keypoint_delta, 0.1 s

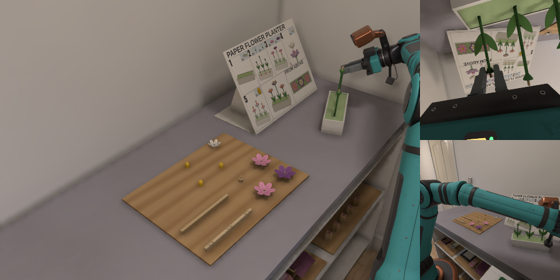R 466 655 1341, -84 45 29, -32 0 -95, 16. Camera 819, -1 58 81, 100 1 0

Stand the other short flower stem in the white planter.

R500507500499499495503499506
